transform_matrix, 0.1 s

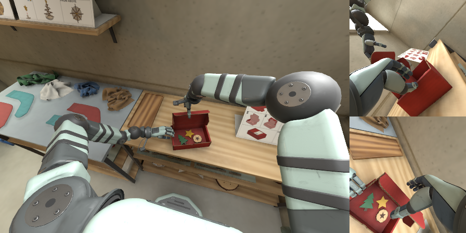R 545 61 1019, -18 -7 -98, 91 36 -19, 76, tips 13 -5 105, 17 83 106, 3 84 105, -11 84 102. L 457 131 865, 25 -63 -74, -28 68 -68, 19, tips 13 -23 105, 17 -55 105, 3 -55 105, -11 -55 102. Base. Head 14 53. Camera 126 21 1523, 58 15 -80, 25 -97 0
right matrix: -0.363 0.915 -0.177 0.545 0.932 0.356 -0.073 0.061 -0.004 -0.191 -0.982 1.019; gripper: 0.076; thumb: 0.013 -0.005 0.105; index: 0.017 0.083 0.106; middle: 0.003 0.084 0.105; ring: -0.011 0.084 0.102
left matrix: -0.929 -0.277 0.246 0.457 -0.370 0.683 -0.629 0.131 0.007 -0.676 -0.737 0.865; gripper: 0.019; thumb: 0.013 -0.023 0.105; index: 0.017 -0.055 0.105; middle: 0.003 -0.055 0.105; ring: -0.011 -0.055 0.102
base: 0.000 0.000 0.000
head: 0.252 0.925

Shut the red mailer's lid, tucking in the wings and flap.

right matrix: -0.363 0.911 -0.194 0.544 0.932 0.355 -0.078 0.063 -0.002 -0.209 -0.978 0.987; gripper: 0.075; thumb: 0.013 -0.004 0.105; index: 0.017 0.082 0.106
left matrix: -0.927 -0.281 0.248 0.458 -0.375 0.682 -0.629 0.131 0.007 -0.676 -0.737 0.852; gripper: 0.002; thumb: 0.013 -0.033 0.102; index: 0.017 -0.051 0.104; middle: 0.003 -0.052 0.105; ring: -0.011 -0.052 0.102
head: 0.253 0.927
